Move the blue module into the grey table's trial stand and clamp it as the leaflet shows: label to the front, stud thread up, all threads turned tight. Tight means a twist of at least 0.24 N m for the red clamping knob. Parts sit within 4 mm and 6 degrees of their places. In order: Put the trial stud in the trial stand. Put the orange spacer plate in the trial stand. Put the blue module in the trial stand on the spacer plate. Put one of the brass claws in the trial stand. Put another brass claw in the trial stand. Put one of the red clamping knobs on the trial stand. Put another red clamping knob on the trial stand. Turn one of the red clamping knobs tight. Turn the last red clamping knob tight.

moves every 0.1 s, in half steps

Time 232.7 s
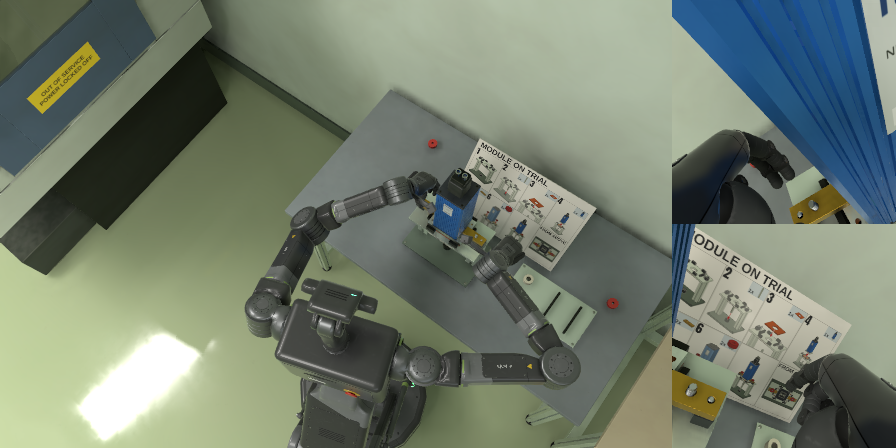C566 R576940406500599512575492566053t515502625i515596626m506543574r490540566l479539559e592890314 L521931452508600494438500422040t515481624i524426626m507426626r490460566l479461560e431917425

R585544473507524499500t500503500i500496500
R592548472507524499500t500502500i500495500
R597550470507526499500t500508500i500496500
R599550470507526499500t500501500i500499500
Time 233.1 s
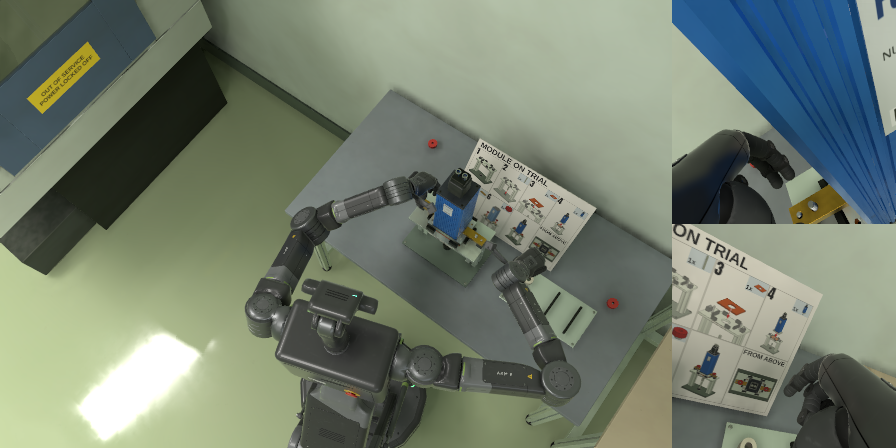C566 R594949401502599516585490552045t515506625i515589626m506543574r490540566l479539559e591893305 L521931451508600494438500422040t515481624i524426626m507426626r490460566l479461560e431917425

R597550470507526499500t500504500i500496500
R597550470507526499500t500497500i500500499
R595548472509526497500i500499500
R597550470509526497500i500502500
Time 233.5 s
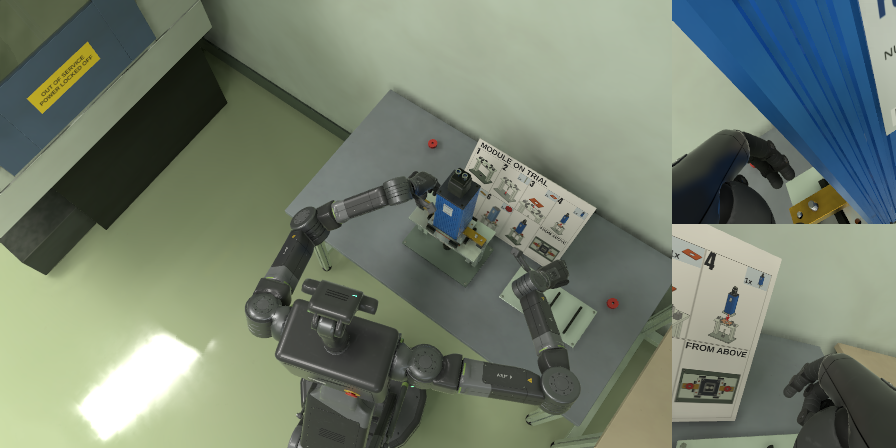C566 R613959396506598521592487536046t515505625i515589625m506543574r490540566l479539559e590894301 L521931451508600494438500422040t515481624i524426626m507426626r490460566l479461560e431918425

R597550470507526499500
R598550469507526499500
R598548472509526497500e505502517
R597548470509526497500
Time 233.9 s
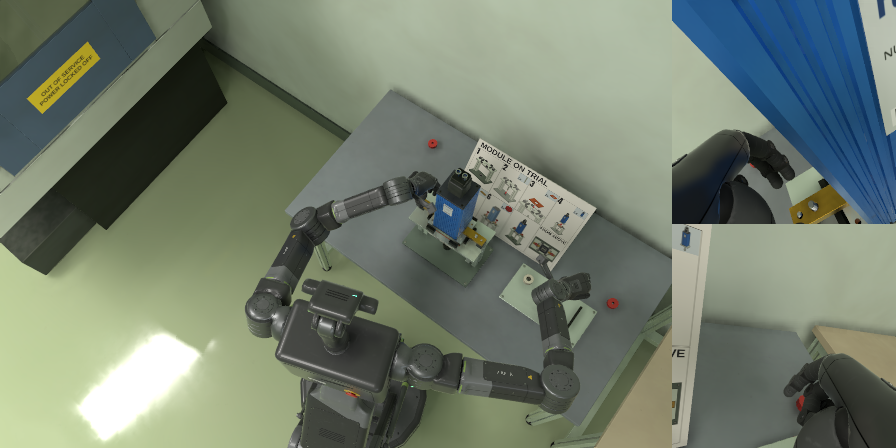C566 R633970390510597524597485519047t515504625i515589625m506543574r490540566l479539559e590895302 L521931451508600494438500422040t515481624i524426626m507426626r490460566l479461560e430918425

R597546473509526497500
R597550470507526499500
R595550472507526499500
R595548472507528499500
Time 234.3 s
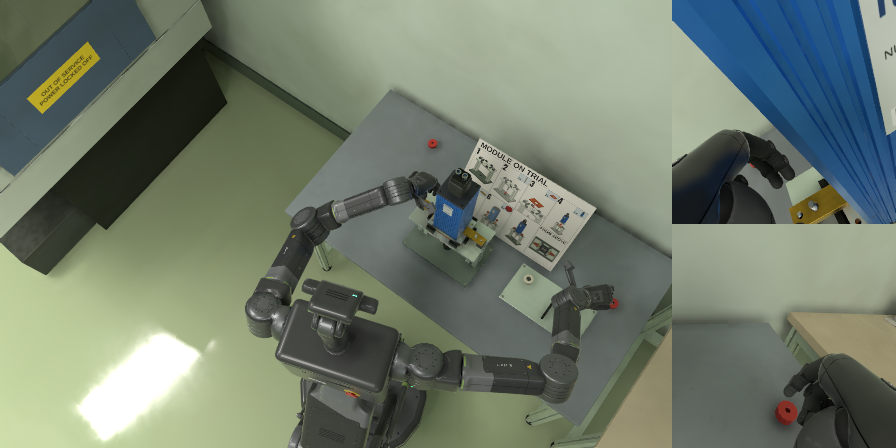C566 R652980385515595526599484501047t515504625i515589625m506543574r490540566l479539559e591898309 L521931452508600494438500422040t515481624i524426626m507426626r490460566l479461560e430918425

R591546473507526499500
R582542476507524499500
R564532480504518499500e495528552
R541520488504512499500e495520541
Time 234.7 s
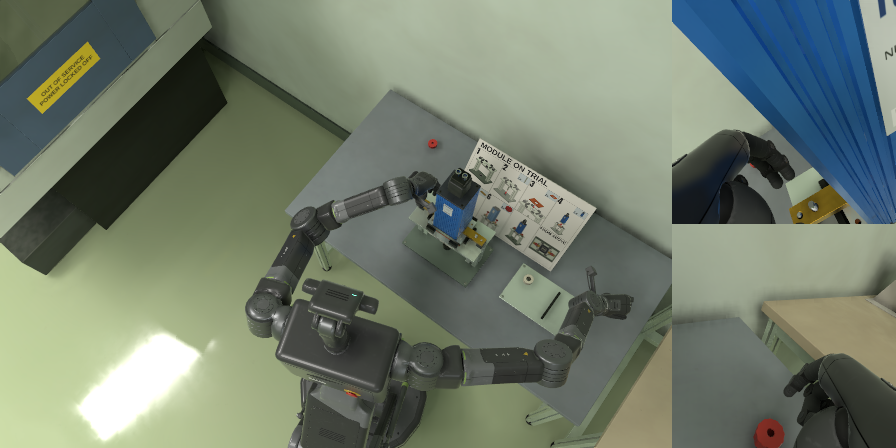C566 R668988381519594528598484487047t515504625i515589625m506543574r490540566l479539559e591903319 L521931452508600494438500422040t515481624i524426626m507426626r490460566l479461560e430918425

R520506495
hold
hold
hold
R496508499t500502500i500497500 L499498499
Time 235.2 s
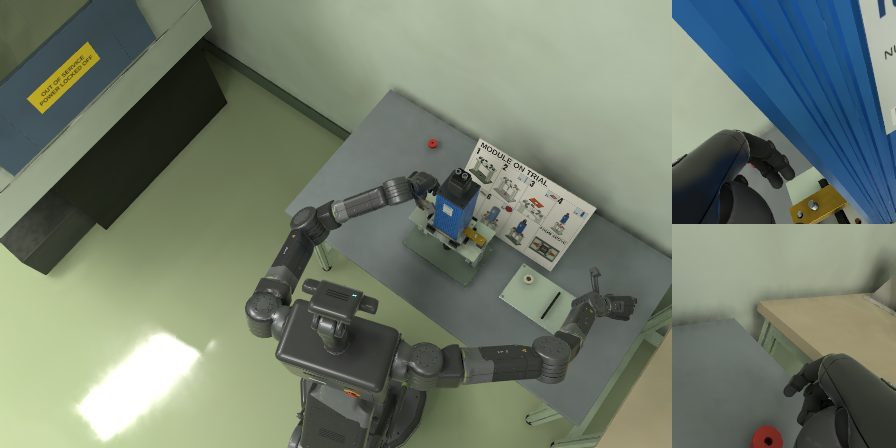C566 R670989380520594528598484485047t515504625i515589625m506543574r490540566l479539559e591904322 L521931451508600494438500422040t515481624i524426626m507426626r490460566l479461560e430918425

R496520499t500507500i500492500
R496534499500502500500t500511500i500488500
R499538499t500511500i500488500
R496534499t500510500i500488500
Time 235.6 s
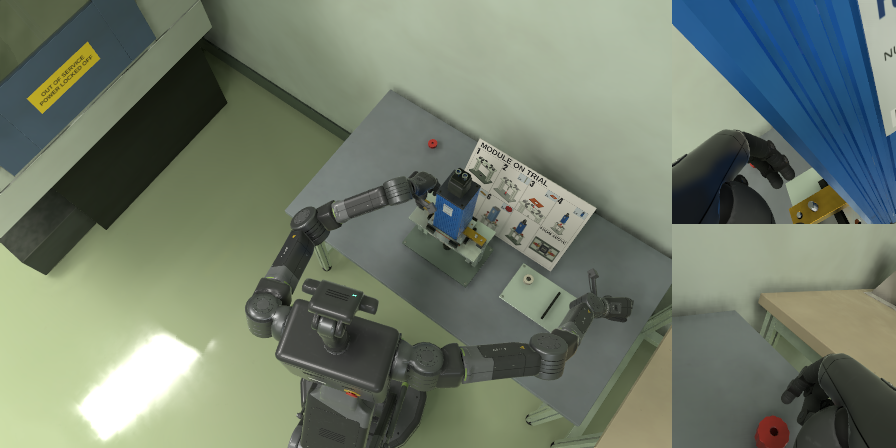C566 R669995380520594528598484485032t515514625i515578625m506543574r490540566l479539559e590908325 L521931452508600494438500422040t515481624i524426626m507426626r490460566l479461560e431918425

R497524497t500509500i500488500
Rt500509500i500488500
Rt500509500i500494500
R497496500t500504500i500498500
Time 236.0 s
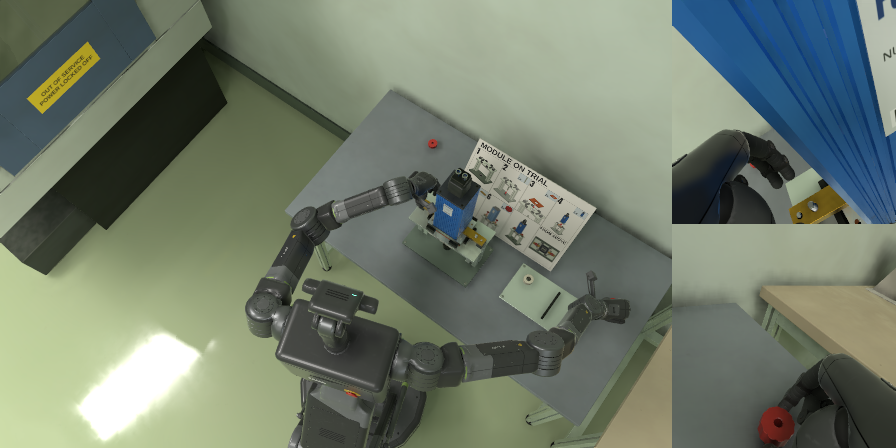C566 R669998380520594528598484484018t515522625i515568626m506543574r490540566l479539559e589911327 L521931451508600494438500422040t515481624i524426626m507426626r490460566l479461560e431918425

Rt501505499i501492498m500500499
Rt501511496i502484495m500500497r500500497l500500498
Rt502517495i503479493
Ri503482494m500500497r500500497l501500497
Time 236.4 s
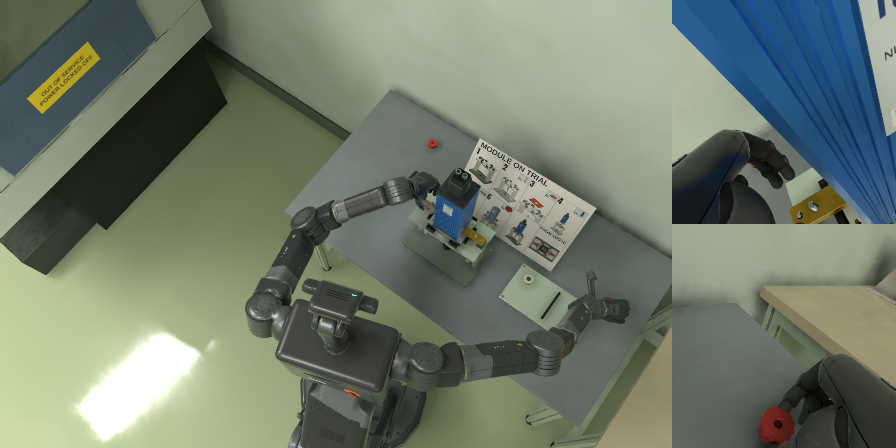C566 R669998380520594528598484484017t515522624i515565625m506543572r490540563l479539558e589911327 L521931452508600494438500422040t515481624i524426626m507426626r490460566l479461560e431918425

Rt502520495i503482495m500500497r500500497l501501497
Rt502517496i502485496m500500497
Rt501511498i500491498m500500497r500500497l500500498
Rt501509499i500492498m500500497r500500497l500500498
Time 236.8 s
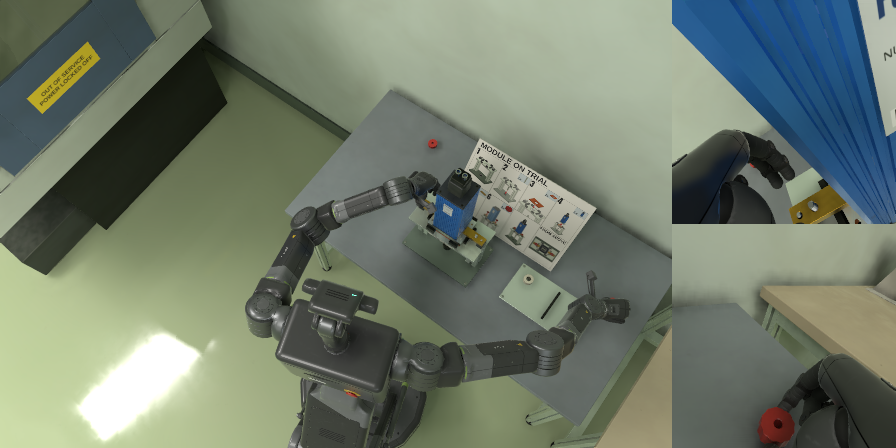C566 R669998380520594528598484484017t515523624i515565625m506543568r490540561l479540555e589911327 L521931451508600494438500422040t515481624i524426626m507426626r490460566l479461560e431918425

Rm500500497l500500498
Rm500500497r500501497l500501498
R496492499m500500497l500501498 L490500501501498499500
R496484499 L479506507503494497500
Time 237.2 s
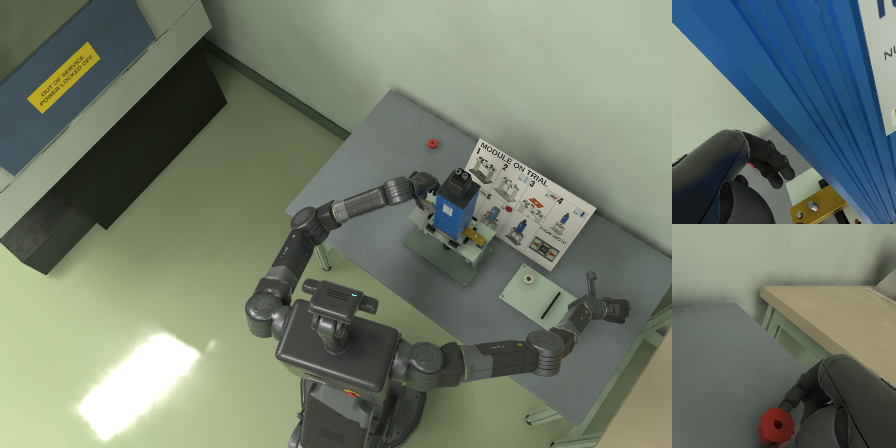C566 R669998380520594528598484484017t515522625i515565625m506544565r490541557l479540552e589911327 L521931452508600495438501422040t515481624i524426626m507426626r490460566l479461560e430918425

R493470501 L456516515507488496500e459518506
R484454504499500499500m500502499r499502499l500501499 L432526524511482495500
R466448514497500494500 L410532534514478492500
R442450523497502491500 L399538539516476490500
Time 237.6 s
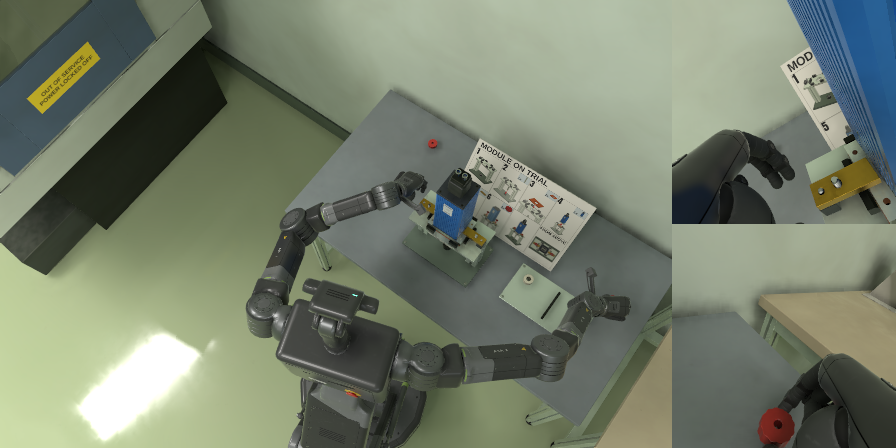C566 R667991381521594527597483484018t515522625i515565625m506545563r490542556l478541551e590906322 L510936456512599502447508416040t515481624i524426626m507426626r490460566l479461560e419923426

R417458535499502487500t502511498e505472482 L398540541516474490500
R400460544497502483500t502513497i502489497 L398542541517472492500
R390466548496502482500t502515497i502487497 L398540541517472492500
R393470548497502483500t502517496i502485496 L398542541517472492500
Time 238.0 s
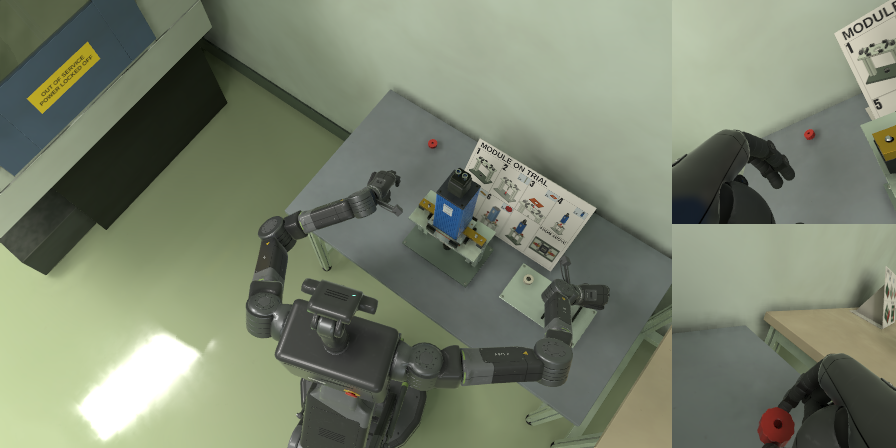C566 R650984389531592525595473483018t515523624i515565625m506545563r490543556l478542551e591902320 L491943465516597516463521409040t515481624i524426626m507426626r490460566l479461560e401932424

R407474540497502486500t502518496i503483495 L395542541517472492500e410530470
R433482529499502490500t502520495i503481494 L399542539517474492500e414524469
R457488519497502494500 L400542538517474492500e420522466
Rt502516496i502484495 L407540537516474490500e430522462
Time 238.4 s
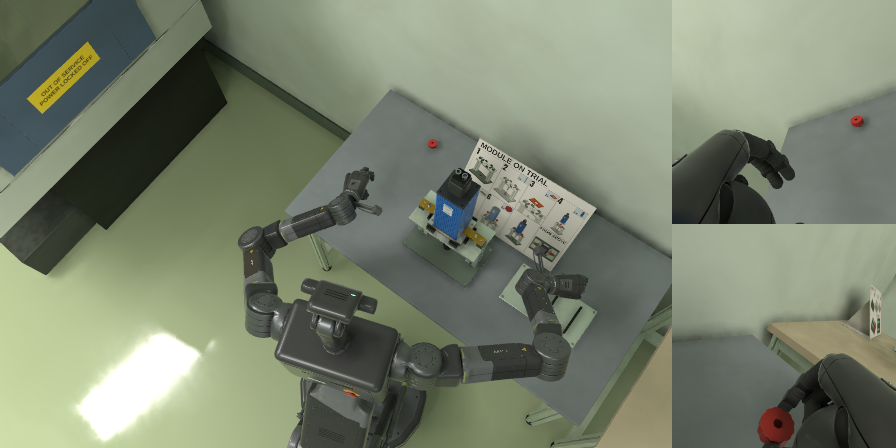C566 R637980395538589523592465482017t515523624i515565626m506545563r490543556l478542551e591903323 L471952474518594530481533407040t515481624i524426626m507426626r490460566l479461560e384937418

R493496501t501511498i501490497 L420532530514478492500
Rt501509498i501492497 L439522523511484495500
Ri501492498 L463512514
L482506507503496500500
